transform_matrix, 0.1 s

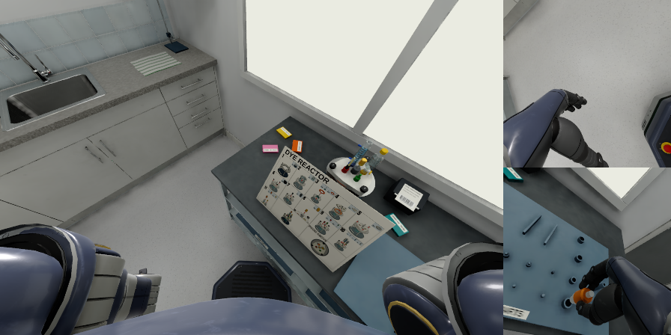R -153 -619 905, 0 0 -100, 56 -83 0, 18, tips 15 29 124, 24 61 125, 6 63 125, -9 40 57, -21 41 52. L 28 467 595, -38 -44 -81, -38 -73 57, 96, tips 15 12 123, 21 -106 124, 4 -106 125, -13 -107 122, -28 -104 102. Base. Camera 101 2 1571, 57 2 -82, 4 -100 0
right matrix: 0.826 0.564 -0.001 -0.153 0.564 -0.826 -0.001 -0.619 -0.001 0.001 -1.000 0.905; gripper: 0.018; thumb: 0.015 0.029 0.124; index: 0.024 0.061 0.125; middle: 0.006 0.063 0.125; ring: -0.009 0.040 0.057; little: -0.021 0.041 0.052
left matrix: 0.842 -0.382 -0.382 0.028 -0.529 -0.725 -0.441 0.467 -0.109 0.573 -0.812 0.595; gripper: 0.096; thumb: 0.015 0.012 0.123; index: 0.021 -0.106 0.124; middle: 0.004 -0.106 0.125; ring: -0.013 -0.107 0.122; little: -0.028 -0.104 0.102
base: 0.000 0.000 0.000

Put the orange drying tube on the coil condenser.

right matrix: 0.868 0.497 0.000 -0.123 0.497 -0.868 -0.001 -0.606 0.000 0.001 -1.000 0.923; gripper: 0.003; thumb: 0.016 0.040 0.121; index: 0.023 0.055 0.123; middle: 0.006 0.058 0.123; ring: -0.010 0.041 0.056; little: -0.021 0.041 0.051
left matrix: 0.842 -0.381 -0.383 0.028 -0.529 -0.725 -0.441 0.467 -0.110 0.574 -0.812 0.594
